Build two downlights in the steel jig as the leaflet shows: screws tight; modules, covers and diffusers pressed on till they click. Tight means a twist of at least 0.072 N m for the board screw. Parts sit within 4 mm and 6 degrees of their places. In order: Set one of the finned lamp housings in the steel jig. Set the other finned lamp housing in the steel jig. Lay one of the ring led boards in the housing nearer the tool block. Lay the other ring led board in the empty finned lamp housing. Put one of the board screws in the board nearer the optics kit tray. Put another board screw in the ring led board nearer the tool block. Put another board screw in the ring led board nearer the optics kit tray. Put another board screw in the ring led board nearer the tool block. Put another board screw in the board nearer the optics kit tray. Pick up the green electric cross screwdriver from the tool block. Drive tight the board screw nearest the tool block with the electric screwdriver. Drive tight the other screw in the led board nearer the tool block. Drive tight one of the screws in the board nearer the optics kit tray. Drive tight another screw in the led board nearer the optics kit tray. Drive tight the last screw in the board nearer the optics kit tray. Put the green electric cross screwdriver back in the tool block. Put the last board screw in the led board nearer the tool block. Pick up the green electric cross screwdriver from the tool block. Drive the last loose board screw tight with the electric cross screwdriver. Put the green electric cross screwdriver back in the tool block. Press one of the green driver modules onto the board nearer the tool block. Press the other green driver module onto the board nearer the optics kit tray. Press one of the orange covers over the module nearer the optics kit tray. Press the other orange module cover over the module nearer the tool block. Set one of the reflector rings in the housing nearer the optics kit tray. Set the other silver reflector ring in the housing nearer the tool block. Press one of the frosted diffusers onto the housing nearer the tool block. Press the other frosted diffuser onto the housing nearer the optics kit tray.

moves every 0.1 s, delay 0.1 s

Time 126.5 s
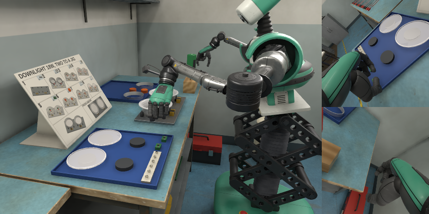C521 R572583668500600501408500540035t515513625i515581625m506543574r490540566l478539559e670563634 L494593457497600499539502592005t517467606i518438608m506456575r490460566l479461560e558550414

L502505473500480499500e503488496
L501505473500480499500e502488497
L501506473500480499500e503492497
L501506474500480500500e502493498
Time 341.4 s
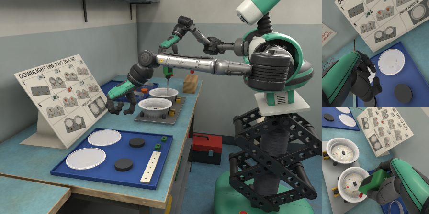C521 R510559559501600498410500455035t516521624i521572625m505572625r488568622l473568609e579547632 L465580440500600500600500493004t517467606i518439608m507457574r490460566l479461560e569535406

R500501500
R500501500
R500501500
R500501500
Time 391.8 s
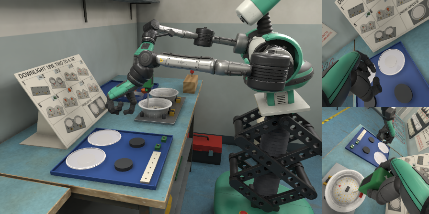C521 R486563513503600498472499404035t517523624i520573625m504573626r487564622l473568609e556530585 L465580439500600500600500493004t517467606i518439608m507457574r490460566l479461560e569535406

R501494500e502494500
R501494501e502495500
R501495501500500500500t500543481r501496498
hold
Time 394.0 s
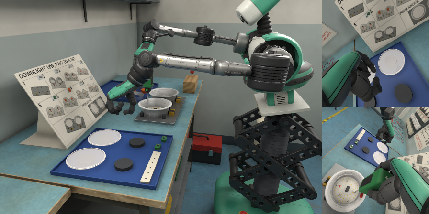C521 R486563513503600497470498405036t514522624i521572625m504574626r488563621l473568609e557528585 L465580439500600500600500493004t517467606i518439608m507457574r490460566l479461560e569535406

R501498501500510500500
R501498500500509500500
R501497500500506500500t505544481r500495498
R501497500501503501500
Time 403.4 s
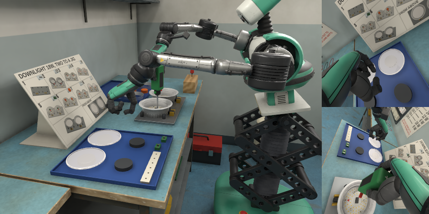C521 R497564503501600497441498419036t518522624i520572625m504572625r487562620l473568609e560520592 L465580440500600500600500493004t517467606i518439608m507457574r490460566l479461560e569535406

R501506499500483499500t509546479
R501506499501482499500t506545480m501486495r500503501
R502505499501486499500t502544480r500504501
R502505500500493499500t499543481r500504501
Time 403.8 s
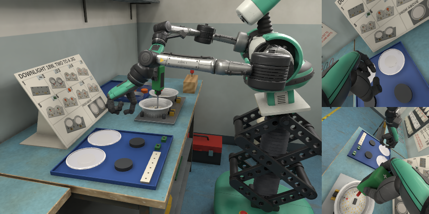C521 R497564503502600498467498406033t528523624i518573625m503569624r487562621l473568609e557526589 L465580440500600500600500493004t517467606i518439608m507457574r490460566l479461560e569535406

R501505500t496543481m501488496r500499500
Rt495543481r500496499
hold
R500504500501502500500t494543481r500501500
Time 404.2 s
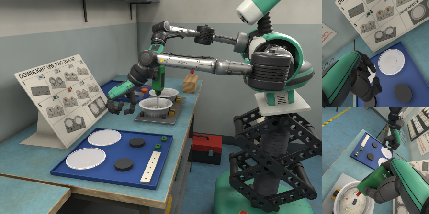C521 R497564503503600497470498405033t527523624i518573625m503569624r487562621l473568609e557527588 L465580439500600500600500493004t517467606i518439608m507457574r490460566l479461560e569535406

R500501500501506500500t493543481r500504501
R501500500501507499500t492543481
R501499500t493543481r501498499
R501499500500502500500t494543481r501495498
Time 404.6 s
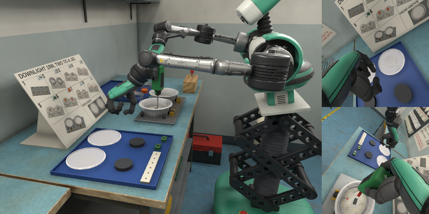C521 R497564503503600498464499407034t523523624i518573625m503571625r487565621l473568609e557526589 L465580439500600500600500493004t517467606i518439608m507457574r490460566l479461560e569535406

R501498500r501493498
R500497500500501500500
R500495500
Rt497544481i501472491m502485495r501495498
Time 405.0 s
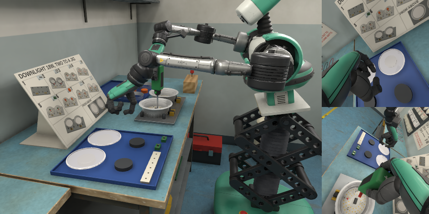C521 R497563503503600498462499408035t518522624i519573625m503572625r487564621l473568609e558525590 L465580440500600500600500493004t517467606i518439608m507457574r490460566l479461560e569535406

hold
Rt498544480m501484494r501498499
Rt501544480r501496499
Rm500483494r501494498
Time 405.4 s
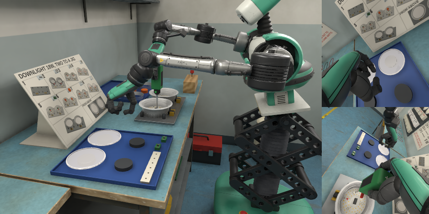C521 R497563503503600498462499408036t513522624i519572625m504573625r488565621l473568609e558525589 L465580439500600500600500493004t517467606i518439608m507457574r490460566l479461560e569535406

hold
R501497500e501495500
R500490501
R500480502t505545480
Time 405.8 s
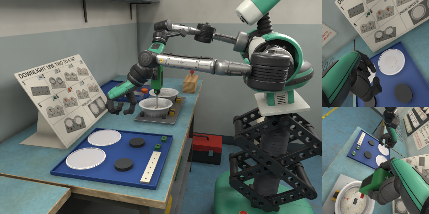C521 R497562503503600498462499408036t512522624i519571625m504573625r488564621l473568609e558524589 L465580439500600500600500493004t517467606i518439608m507457574r490460566l479461560e569535406

R503470508
R508466516500501500500
R514474532500503501500e512487534
R520487544500504501500e518491550
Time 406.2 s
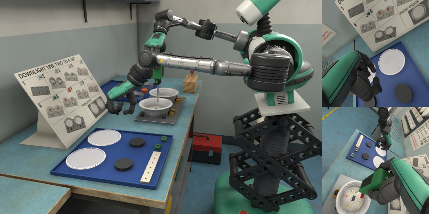C521 R498552506503600498461499408036t512522624i519571625m504573625r488564621l473568609e559520591 L465580439500600500600500493004t517467606i518439608m507457574r490460566l479461560e569535406

R523495552500505500500e522496555
R525496552500505499500t506545480e526499553
R525497551500505499500e528500548
R524497551500504499500e530504545
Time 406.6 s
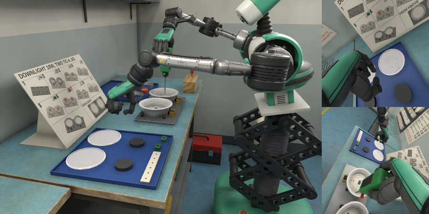C521 R508549529501600497454498411036t513522624i519572625m504573625r488564621l473568609e568518613 L465580440500600500600500493004t517467606i518439608m507457574r490460566l479461560e569535406

R524496552500504500500e533504542
R524497552500505499500t505545480r500496499e535506539
R525496552500505499500e538506535
R525497551501504499500e538509532
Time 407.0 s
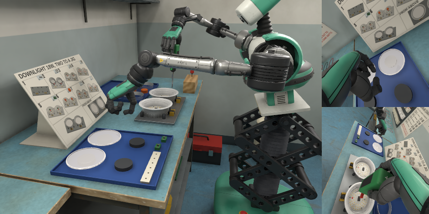C521 R518547550501600496448498414036t514522624i519572625m504573625r487563621l473568609e582519631 L465580440500600500600500493004t517467606i518439608m507457574r490460566l479461560e569535406

R525497551501504500500r501498499e541510529
R524497552500505500500e542510525
R524496552500505499500e543511522
R525496552500505499500t506545480r500496499e543512518
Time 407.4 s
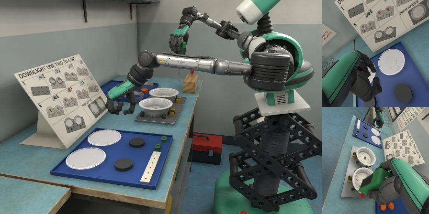C521 R526547569500600497443497418036t514522624i519572625m504573625r487563621l473568609e599524643 L465580439500600500600500493004t517467606i518439608m507457574r490460566l479461560e569535406

R525497552501504499500e543512515
R525497551500504500500
R523497550500504500500r501499500
R522500547500504499500r501501500
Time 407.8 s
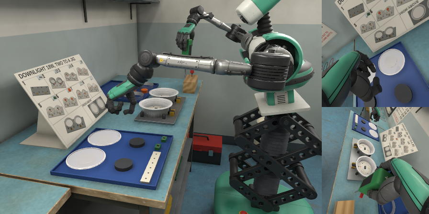C521 R536545590500600496438497422036t515522624i519572625m504573625r487562620l473568609e617529650 L465580440500600500600500493004t517467606i518439608m507457574r490460566l479461560e569534406

R517505537501503499500
R512509525501502499500
R506507512r500497499
R502502504500501500500
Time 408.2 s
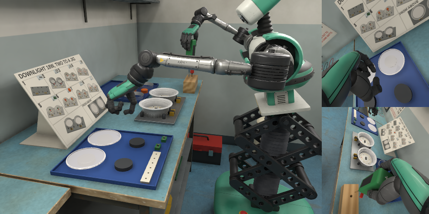C521 R543547606500600496434497425036t515522624i519572625m504573625r488563621l473568609e629533651 L465580440500600500600500493004t517467606i518439608m507457574r490460566l479461560e569535406

hold
hold
Rt504545480r500499500
hold
hold
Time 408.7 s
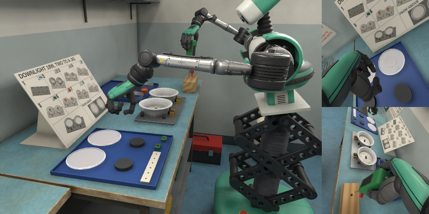C521 R544548607500600496434497425036t515522624i519572625m504573625r487562620l473568609e631534651 L465580440500600500600500493004t517467606i518439608m507457574r490460566l479461560e569534406

R500499499r501500500
hold
R500499500
hold
hold
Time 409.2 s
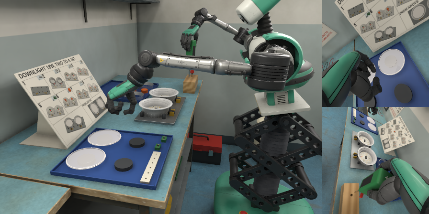C521 R544548607500600496434497425036t515522624i519572625m504573625r487563621l473568609e631534652 L465580440500600500600500493004t517467606i518439608m507457574r490460566l479461560e569534406

R501499500
R503501501500499500500
R504502503500499499500
R504502503
R503502503
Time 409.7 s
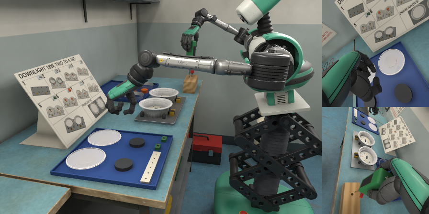C521 R544549607500600496434498425036t515522624i519572625m504573625r487563621l473568609e631534651 L465580440500600500600500493004t517467606i518439608m507457574r490460566l479461560e569535406

R503503502500499500500r500498499
R503503502
R503504501
R501504501
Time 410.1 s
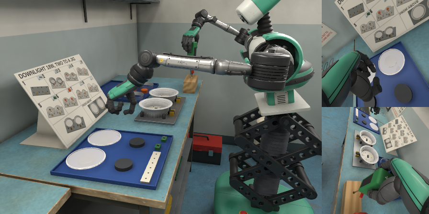C521 R545551608501600496435498424036t515522624i519572625m504573625r487563621l473568609e633535651 L465580440500600500600500493004t517467606i518439608m507457574r490460566l479461560e569535406

R501504500
R500504500
R500505500
R500503500
